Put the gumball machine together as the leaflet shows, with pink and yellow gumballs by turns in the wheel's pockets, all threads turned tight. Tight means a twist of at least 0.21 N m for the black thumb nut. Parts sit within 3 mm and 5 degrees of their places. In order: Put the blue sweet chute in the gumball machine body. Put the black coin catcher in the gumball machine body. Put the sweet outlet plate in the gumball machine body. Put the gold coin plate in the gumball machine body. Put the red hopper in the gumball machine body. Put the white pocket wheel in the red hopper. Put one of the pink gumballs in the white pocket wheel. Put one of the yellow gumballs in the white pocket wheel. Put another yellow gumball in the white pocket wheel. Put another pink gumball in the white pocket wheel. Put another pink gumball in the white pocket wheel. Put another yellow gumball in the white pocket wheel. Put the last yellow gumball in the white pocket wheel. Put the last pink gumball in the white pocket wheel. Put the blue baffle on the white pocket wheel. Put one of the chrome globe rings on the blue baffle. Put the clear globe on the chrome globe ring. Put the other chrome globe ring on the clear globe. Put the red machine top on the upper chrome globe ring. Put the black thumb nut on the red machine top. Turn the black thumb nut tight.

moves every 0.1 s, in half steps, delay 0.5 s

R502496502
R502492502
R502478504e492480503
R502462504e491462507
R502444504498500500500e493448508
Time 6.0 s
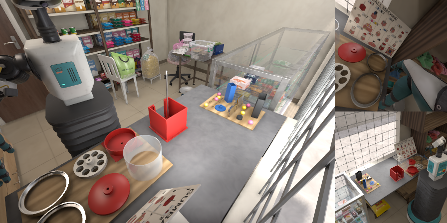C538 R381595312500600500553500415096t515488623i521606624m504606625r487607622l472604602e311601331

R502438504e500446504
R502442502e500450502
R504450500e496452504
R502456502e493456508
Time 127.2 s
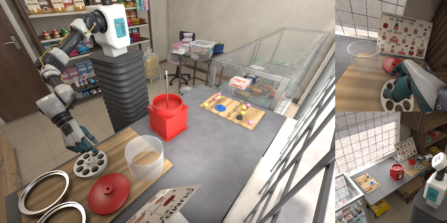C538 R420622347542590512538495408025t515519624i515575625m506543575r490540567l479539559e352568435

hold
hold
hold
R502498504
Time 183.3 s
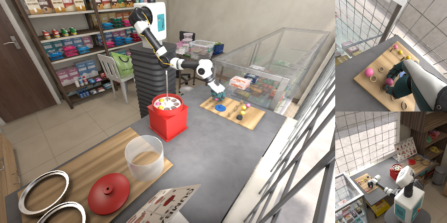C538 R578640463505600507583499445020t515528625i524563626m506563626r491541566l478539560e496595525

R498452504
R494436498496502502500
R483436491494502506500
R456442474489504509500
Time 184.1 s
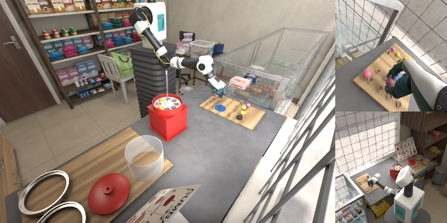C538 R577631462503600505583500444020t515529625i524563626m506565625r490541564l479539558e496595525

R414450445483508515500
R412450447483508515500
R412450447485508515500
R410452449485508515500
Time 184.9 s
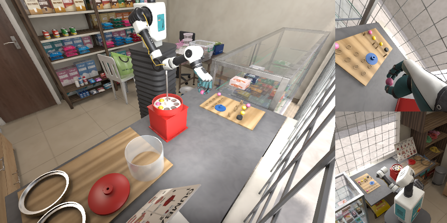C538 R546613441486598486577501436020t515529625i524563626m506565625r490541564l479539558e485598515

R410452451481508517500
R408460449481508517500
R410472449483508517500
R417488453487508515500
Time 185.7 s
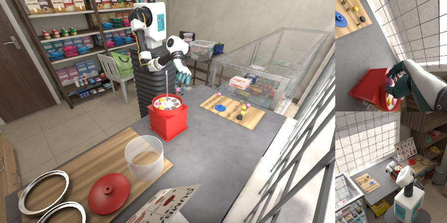C538 R509596419464587466569501428020t515529625i524563626m506565625r490541564l479539558e463596499

hold
hold
R502512504498500500500
R502524506
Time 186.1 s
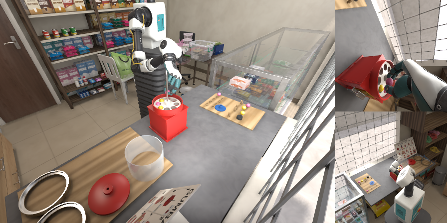C538 R498596412457582463567501425020t515529625i524563626m506565625r490541564l479539558e452594494

R501532508
R500526506t501503499
R500516504t500501500i500499500m500499500
Rt500499500i500501500m500501500
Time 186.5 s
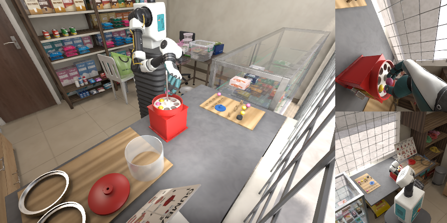C538 R498596412457582462567500425020t515529625i524563626m506565625r490541564l479539558e452594494

Rt500496500i500503500m500503500
Ri500504500m500504500
hold
Rt501496500m500500499
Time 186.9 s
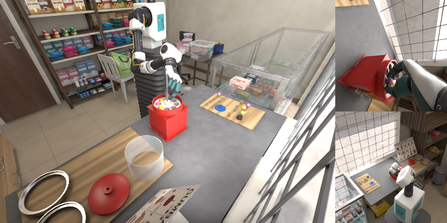C538 R498602413457582462567500425020t515529625i524563626m506565625r490541564l479539558e451596497

Rm500499500
Rt501496501
Rt501496501
hold
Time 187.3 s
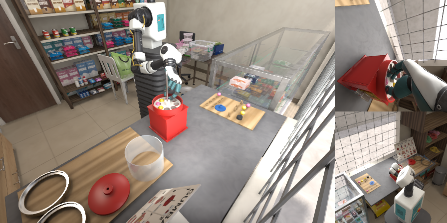C538 R498602413457582462567500425025t514527624i524567626m507568625r490541564l479539558e451596497

Rt501496501
Rt502495501
hold
R500482504
R500458504500500498500
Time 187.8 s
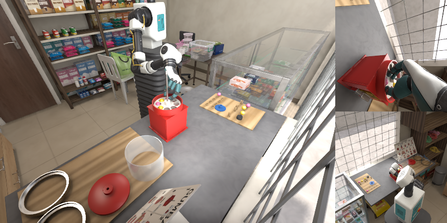C538 R498602413457582462567500425027t514526625i524567626m506568625r490541564l479539558e451596497

R509446511502494496500t502495500
R528456522508488495500t500501500i500501500r500500501l500500501
R553480538515482493500t499500499i500504499m500503500
R574502552517480489500t499501499r500500502
R586516561517480489500i500502500l500500501
R589528563519480491500t500501500
R589532563519480491500
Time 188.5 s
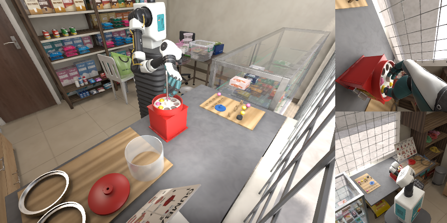C538 R499596414459583462568500427031t516521625i524568626m506568625r490541564l479539558e452594494

R588536561519478491500
R586536561519478491500
R585534563519478491500
R585532565519480491500
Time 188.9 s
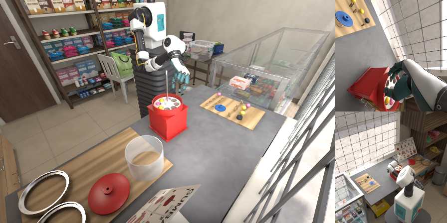C538 R512596422468589466577503436033t515522624i524571625m507570625r490540566l479539559e461596498

R585534567519480491500
R587534567519480489500
R585534565517478489500
R585534565519478491500
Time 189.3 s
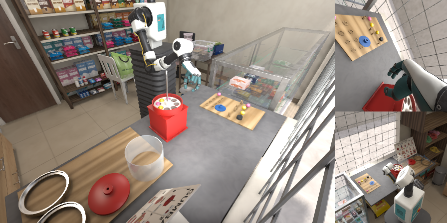C538 R530604434477594474585507448033t515523624i524571626m507570625r490541566l478539559e473598506

R583532565517480491500
R585532567517480491500
R583532567517480489500
R583532569517480489500
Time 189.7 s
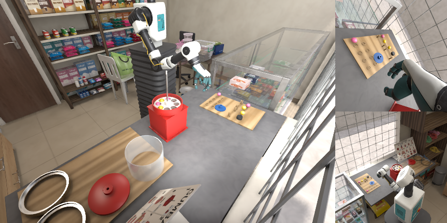C538 R547612447485598484592507461033t515523624i524571626m507570625r490541566l478539559e483598513

R581534568517480491500
R575530564515482491500
R564524555513484491500
R543516539509490493500
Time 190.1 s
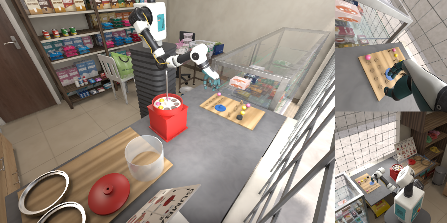C538 R564619460492600494597506476033t515523624i524571626m507570625r490541566l478539559e492595519

R521504520
hold
hold
hold
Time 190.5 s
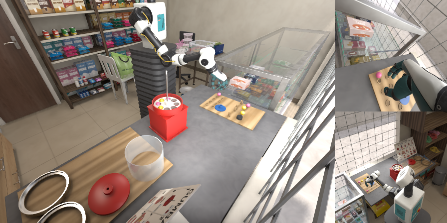C538 R581626473498600505599502490033t515523624i524571626m507570625r490541566l478539559e500591523

hold
hold
R500518504
R498538504500500502500
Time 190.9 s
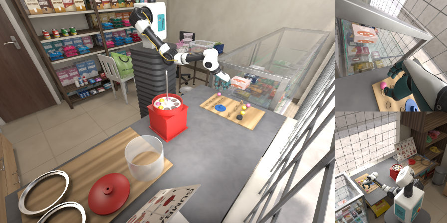C538 R587628478501600509600500494033t515523624i524571626m507570625r490541566l478539559e502589524

R498546504
R498540502
R500536502
R498532502
R500518502
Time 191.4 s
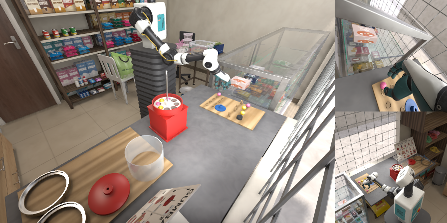C538 R587629478501600509600499494033t515523624i524571626m507570625r490541566l478539559e502589524

hold
hold
Rt500505500i500494500m500495500
hold
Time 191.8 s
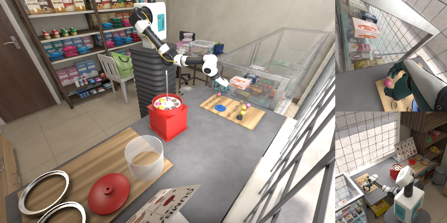C538 R587639478500600509600500494033t515523624i524571626m507570625r490541566l478539559e502590523

Rt500505500i500494500m500495500
Rt500504500i500494500m500495500
Rt500504500i500494500m500495500
Rt500499500i500498500m500495500
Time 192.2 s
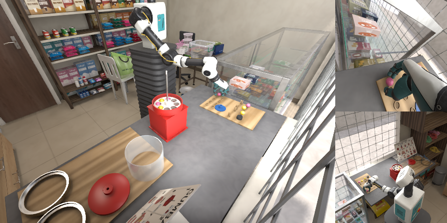C538 R587641478500600509600500494030t515524624i524569626m506569625r490541566l478539559e501590523

Rt500502499i499498499m500500499
Rr500500499l501500499
Rr500500498
hold
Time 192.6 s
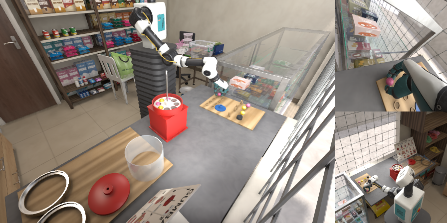C538 R587641478500600509600500494020t515528625i524563626m507564625r490541566l478539559e501590523

hold
R500472502
R498448502
R496436500498508502500
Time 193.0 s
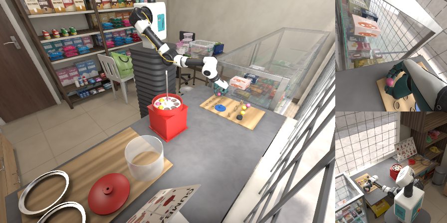C538 R587641478500600509600500494020t515528624i524562626m507563625r490541565l479539559e501590523

R489444493496516506500
R472452470493526511500
R454456446493534513500
R439458429491538515500
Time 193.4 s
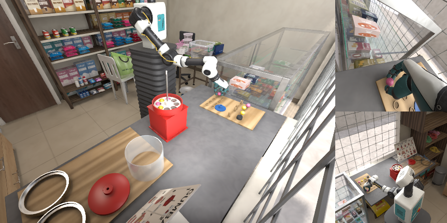C538 R587639478500600509600500494020t515528624i524562626m507563625r490540564l479539558e501590523

R432460424491540515500
R432460424491540513500
R433460429489540513500
R433458429489538513500
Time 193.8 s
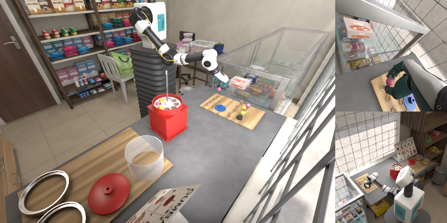C538 R583628474496600506598505481020t515528624i524562626m507564625r490540564l479539558e502590525

R431458428489538515500
R431460428489538513500
R429460430489540513500
R429460430489540513500
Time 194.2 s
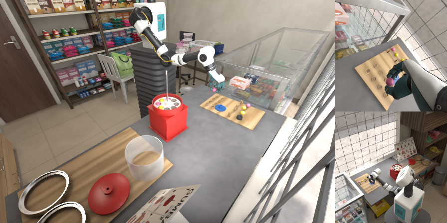C538 R570621458489599502589511455020t515528624i524562626m507563625r490540564l479539558e498591520

R429458430489540513500
R427458430487538513500
R427458432487538511500
R427458432487540511500
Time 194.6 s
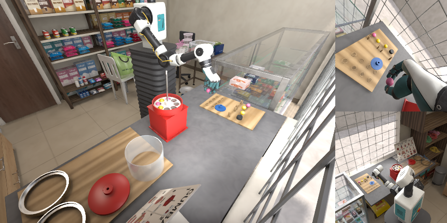C538 R556614444480598499572514433020t515528624i524562626m507563625r490540564l479539558e496590514

R427458432487540511500
R425456432487540511500
R423460434487538511500
R421464434487538511500
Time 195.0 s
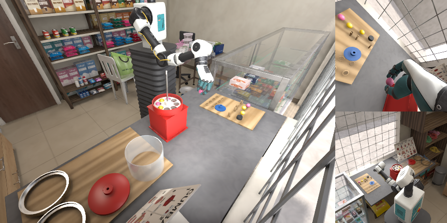C538 R541606429472596499550514415020t515528624i524562626m507563625r490540564l479539558e493586506

R421472436487538509500
R428486444487534509500
R439498455489528507500
R464502477494516506500
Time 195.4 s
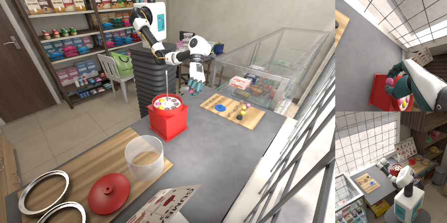C538 R526599415465594500524509403020t515528624i524562626m507563625r490540564l479539558e491581497

R485498493
hold
hold
hold
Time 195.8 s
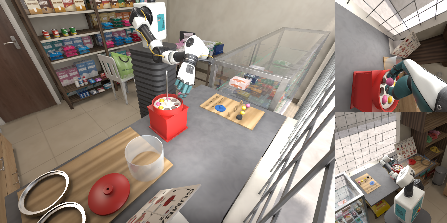C538 R510595401459591502497501400020t515528624i524562626m507563625r490540564l479539558e488573489

hold
R500510504
R498524504
R498532506
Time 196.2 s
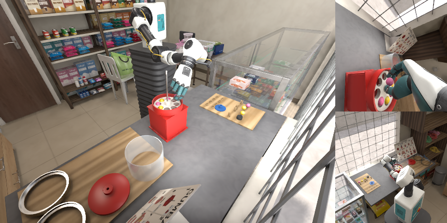C538 R508595400458591502495500400020t515528624i524562626m507563625r490540564l479539558e487573488

R498528504i500499500l500500499
R500516504t500501500l500500499
Rt500499500i500501500m500501500l500500501
Rt500496500i500503500m500503500l500500501
Rt500497500m500503500
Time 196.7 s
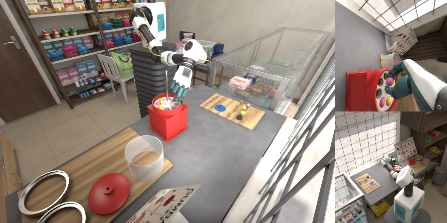C538 R508598400458591502495500400020t515528624i524562626m507563625r490540564l479539558e487574488

Ri500505500
Rt500501500m500501500r500500501
Ri500502499m500501500l501500501
Rr500500502
